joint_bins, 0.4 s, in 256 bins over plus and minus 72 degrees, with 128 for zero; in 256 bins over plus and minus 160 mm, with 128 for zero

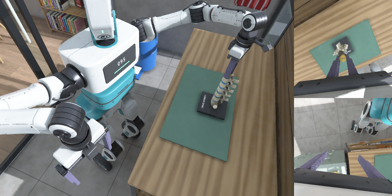R joints -9 118 34 108 -56 102 -148, 347 -371 280, 0 0 -100, 0 100 0, 128. L joints 114 38 -92 66 103 -109 -154, 539 293 268, 0 0 -100, -7 -100 0, 25. Torso joints 354. Base. Camera 600 -444 889, -35 50 -79, 80 60 2

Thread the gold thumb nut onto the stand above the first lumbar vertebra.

128 128 128 128 128 128 128 255 128 128 128 128 128 128 128 72 128 128 128 128
